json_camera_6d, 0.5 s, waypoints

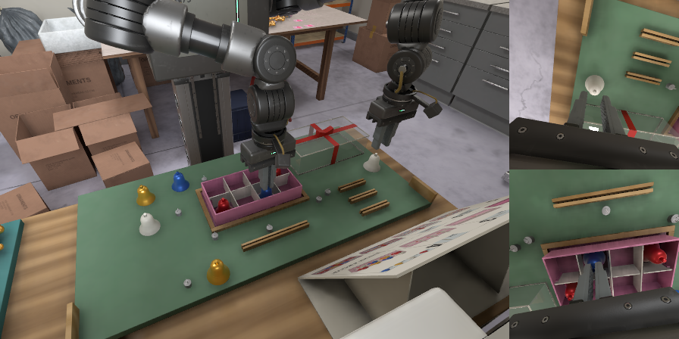R 29 32 669, 0 75 66, -88 32 -37, 6. L 331 -71 745, 0 75 66, -91 27 -30, 24. Base. Camera 540, 0 -75 -66
{"right": {"position": [0.029, 0.032, 0.669], "rotation": [0.484, 0.577, -0.658, -0.875, 0.318, -0.365], "gripper": 0.006}, "left": {"position": [0.331, -0.071, 0.745], "rotation": [0.407, 0.600, -0.689, -0.913, 0.270, -0.305], "gripper": 0.024}, "base": [0.000, 0.000, 0.000]}

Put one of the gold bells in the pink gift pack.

{"right": {"position": [0.028, 0.020, 0.659], "rotation": [0.484, 0.574, -0.661, -0.875, 0.316, -0.367], "gripper": 0.024}, "left": {"position": [0.330, -0.071, 0.745], "rotation": [0.407, 0.599, -0.690, -0.913, 0.269, -0.305], "gripper": 0.024}, "base": [0.000, 0.000, 0.000]}
